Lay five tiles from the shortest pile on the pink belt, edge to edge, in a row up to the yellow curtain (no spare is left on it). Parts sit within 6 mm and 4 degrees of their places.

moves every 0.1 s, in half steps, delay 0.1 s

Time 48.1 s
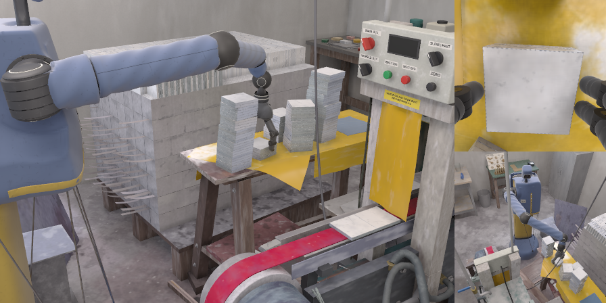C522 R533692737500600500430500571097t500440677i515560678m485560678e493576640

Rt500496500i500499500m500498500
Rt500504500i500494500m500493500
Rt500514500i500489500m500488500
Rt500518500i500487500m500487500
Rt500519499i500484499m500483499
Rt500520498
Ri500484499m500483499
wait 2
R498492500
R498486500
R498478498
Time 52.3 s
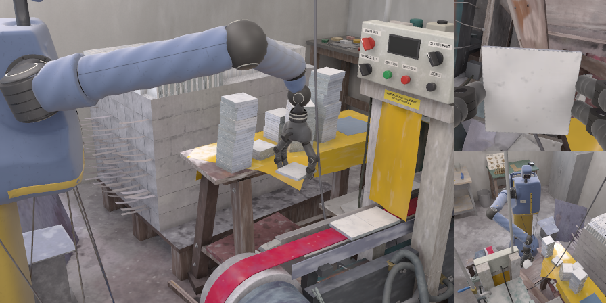C522 R559682645500600501431499572094t500440676i515557678m485557678e508556554

R505498396500508500500
R505498396500508502500
R505498396500508504500e484506420
R505498398502508504500e480504421
R503498396504508504500e478510419
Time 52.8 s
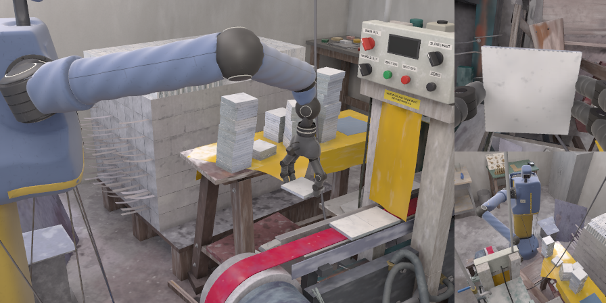C522 R561683616499600502437497577094t500440676i515557678m485557678e503556529

R501500396504508504500e474514415
R503500396504508504500e472514419
R503500396502508504500e472514427
R503500396502508504500e470512431
R501500400502508502500e468512433
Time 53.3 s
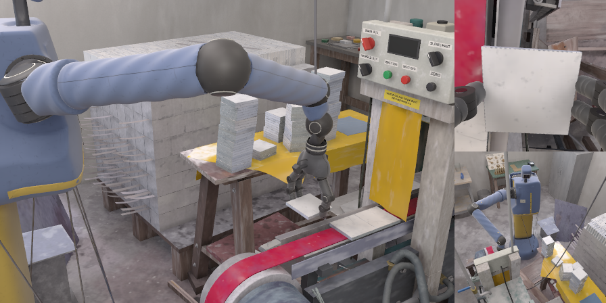C522 R562685587495600507443492582094t500440676i515557678m485557678e494559506

R501502406502506502500e470514441
R500506422500506500500e479522455
R500510440498506500500e483538458
R499510462498504500500
R497508480
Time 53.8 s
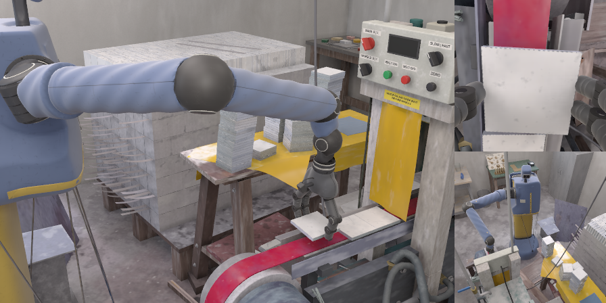C522 R563688565495599509448490585094t500440676i515557678m485557678e488565493

R498500494
hold
hold
hold
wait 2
R496496504
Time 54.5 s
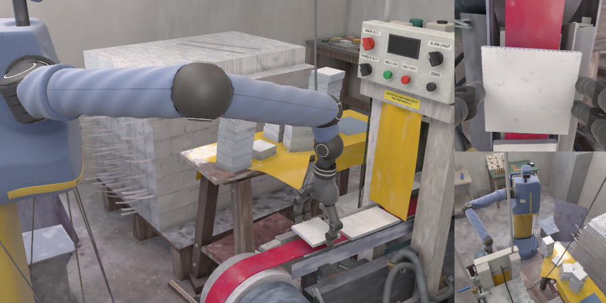C522 R563689563495600508448490585094t500440676i515557678m485557678e487565492

hold
R498494504
hold
hold
hold
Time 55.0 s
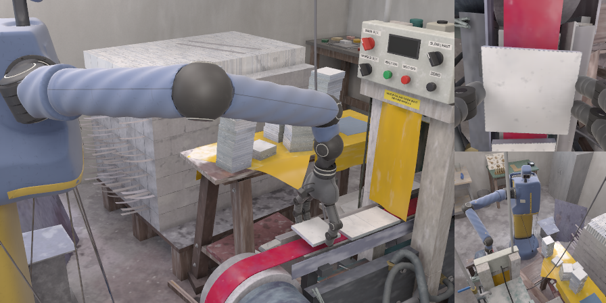C522 R563689563495600508448490585094t500440676i515557678m485557678e488565493

R502502504
R510510508502502500500
R518518513
R525522517
R527518519
R523510519
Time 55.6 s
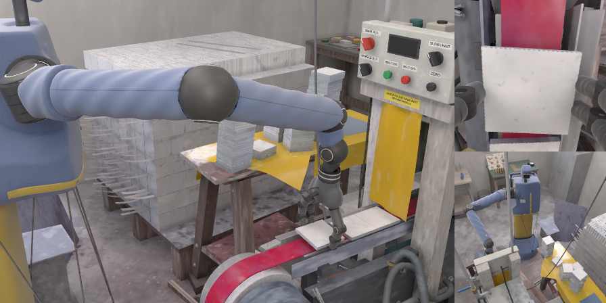C522 R568694566494599509449489585094t500440676i515557678m485557678e492569499

R518500515
R514496512
R508496508
R504498504
R500498502
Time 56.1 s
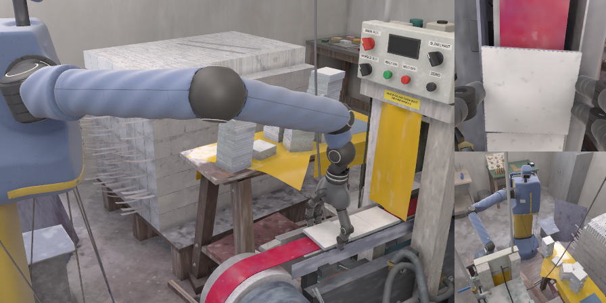C522 R573696569495599509449490585094t500440676i515557678m485557678e494569503

hold
hold
Rt500515500i500488500m500487500
R498494502t500505500i500496500m500496500
R498490502t500499500i500501500m500501500
R498486502498500498500t500498500i500502500m500502500
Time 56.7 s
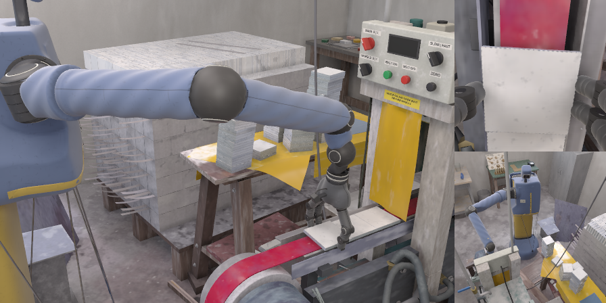C522 R573696569495600509449490585096t500439676i515557678m485557678e494569503

R498476502496500498500t500497500i500504500m500504500
R496468502494500496500t500496500i500505500m500505500
R496462502492500494500t500493500i500509500m500509500e502476512
R496460502492500494500
R498466504492500496500t500497500
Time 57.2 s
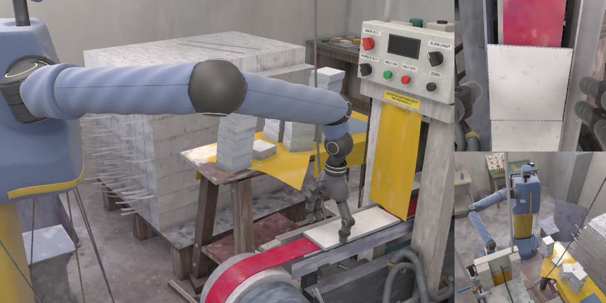C522 R573688570499600504449496586109t500433677i515565678m485565678e494563503

R498478502494500498500
R498488502
hold
hold
R494490512500498500500
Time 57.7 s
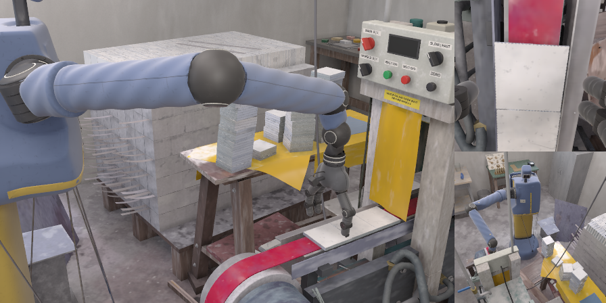C522 R573685570500600500449500586114t500431677i515567678m485567678e494562504

R493484528500496500500
R492484554500494500500
R488488578500494500500
R487494596498494500500e528496563
R485496606498494500500e530498573
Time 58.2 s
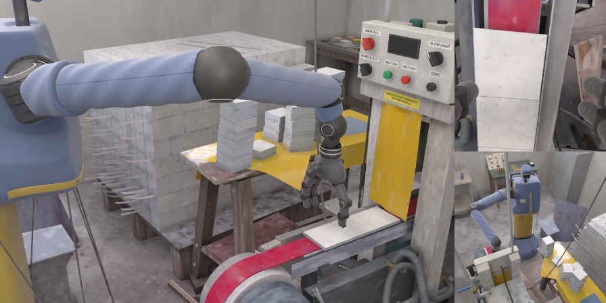C522 R572682583500600500445500584114t500431677i515567678m485567678e498560514

R483494611500494500500e528502571
R481496609502494500500e526502571
R483494609502492500500
R483496611500492500500
R483496611500494500500
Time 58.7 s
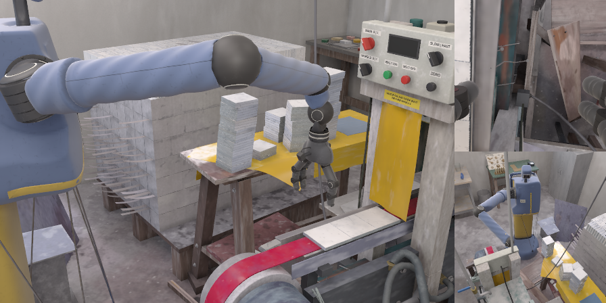C522 R568682613500600500440500580114t500431677i515567678m485567678e505559535

R483496611500494500500
R483496609500492498500e517506588
R483496609502494498500e513502588
R483496609502494500500
R483498609500494500500
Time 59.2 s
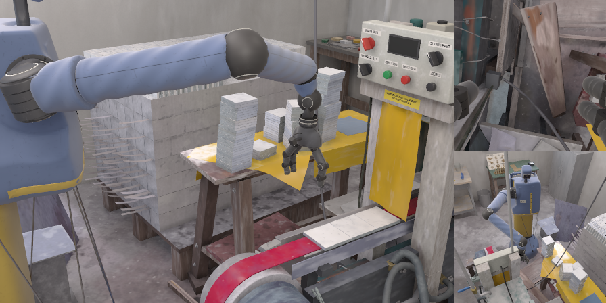C522 R564682643500600500435500576114t500431677i515567678m485567678e509560560

R483498609500494500500
R483496609502494500500
R483496609502494498500e497508600
R483496609500494498500
R483496609500494498500
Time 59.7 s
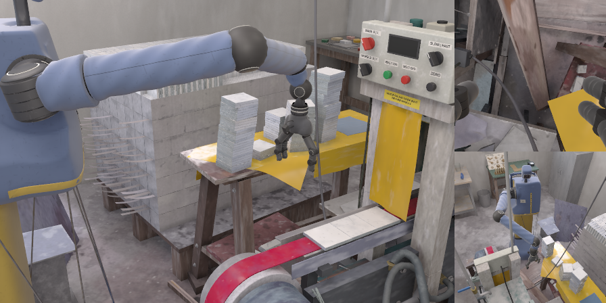C522 R561682674500600500431500572114t500431677i515567678m485567678e509562587

R483498609
R481498609502496500500
R479496607
R475496607500496498500e469518607
R467498605e463516609
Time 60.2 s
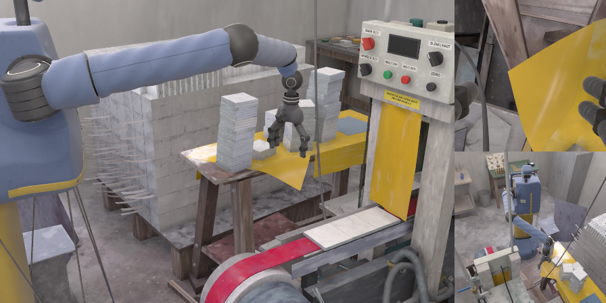C522 R557682703499600500428499569114t500431677i515567678m485567678e503566615

R459498603e461518601
R449500598e463522589
R438502584502502498500e468516573
R430506570e474514557
R434510554500502500500e479518541
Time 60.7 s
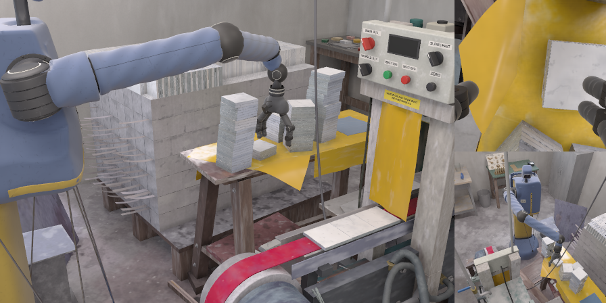C522 R544683730500600500428500569114t500431677i515567678m485567678e494569636

R445514538500504500500
R463516521
R478512511
R490506504
hold
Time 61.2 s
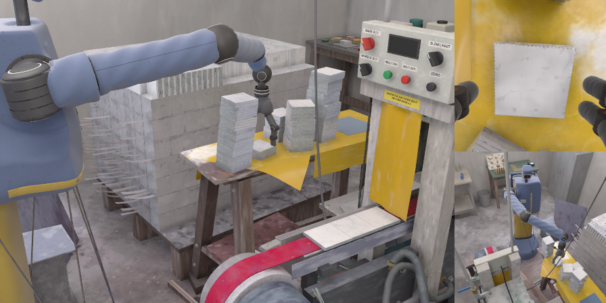C522 R533687738500600500429500571114t500431677i515567678m485567678e492572640

hold
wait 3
R498498498
hold
hold
hold
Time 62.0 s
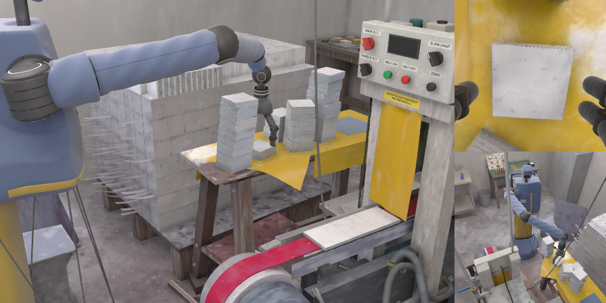C522 R533687737500600500429500570114t500431677i515567678m485567678e493572640

R496506500500502500500
R496516500
R498526500
R498528500
R498522500
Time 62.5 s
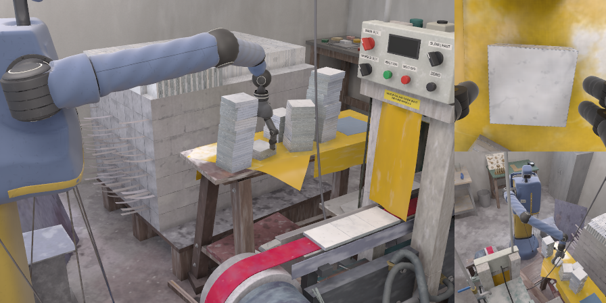C522 R533692737500600500430500571114t500431677i515567678m485567678e493575640

R498512500
hold
hold
hold
Rt500512500i500492500m500492500
Rt500515500i500489500m500489500
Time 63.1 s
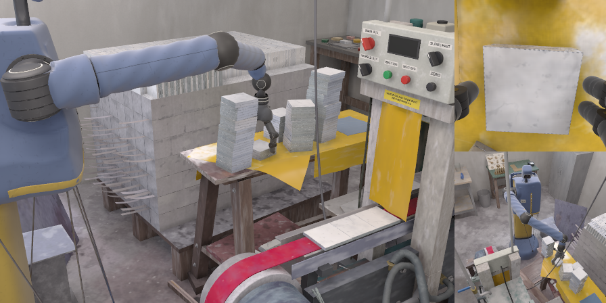C522 R533694737500600500430500571110t500433677i515566678m485566678e493577641

Ri500489500m500489500
Rt500495500i500501500m500501500
R496498500t500501500i500496500m500496500
Rt500510500i500490500m500491500
Rt500517500i500485500m500485500
hold
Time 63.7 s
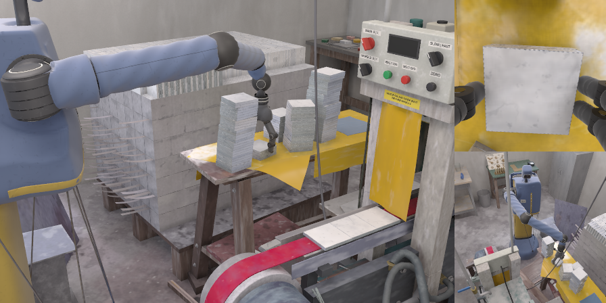C522 R533694737500600500430500571095t500441677i515558678m485558678e493577641

Rt500519498i500483499m500483499
Ri500483499
Rt500520498
Rt500520499
hold
R498496498
R498492498
R498482500
R498472500
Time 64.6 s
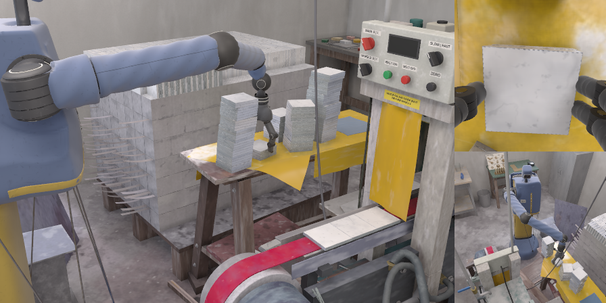C522 R533693737500600500430500571094t500441676i515558678m485558678e493576640

R498462500
R496452500
R498452500
R498462498
R498478498
